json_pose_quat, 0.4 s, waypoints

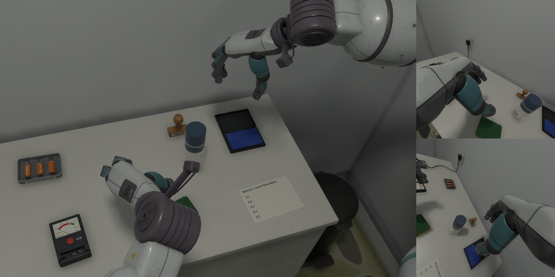R 668 -422 289, -1 -1 -100, 99 -11 -1, 78, tips 21 10 153, 30 108 155, 6 109 155. L 749 -144 207, 9 -65 -76, -99 -10 -3, 80, tips 22 -9 154, 30 -110 155, 6 -110 154. Camera 456 285 988, 22 -58 -78, -89 -45 8
{"right": {"position": [0.668, -0.422, 0.289], "rotation": [0.002, -0.744, -0.668, 0.006], "gripper": 0.078, "thumb": [0.021, 0.010, 0.153], "index": [0.030, 0.108, 0.155], "middle": [0.006, 0.109, 0.155]}, "left": {"position": [0.749, -0.144, 0.207], "rotation": [0.225, 0.693, -0.631, 0.267], "gripper": 0.080, "thumb": [0.022, -0.009, 0.154], "index": [0.030, -0.110, 0.155], "middle": [0.006, -0.110, 0.154]}}

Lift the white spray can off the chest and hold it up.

{"right": {"position": [0.710, -0.376, 0.288], "rotation": [0.001, -0.757, -0.654, 0.001], "gripper": 0.084, "thumb": [0.022, 0.006, 0.154], "index": [0.030, 0.109, 0.155], "middle": [0.006, 0.111, 0.154]}, "left": {"position": [0.729, -0.218, 0.146], "rotation": [0.312, 0.658, -0.578, 0.368], "gripper": 0.088, "thumb": [0.022, -0.004, 0.153], "index": [0.030, -0.112, 0.154], "middle": [0.006, -0.112, 0.154]}}
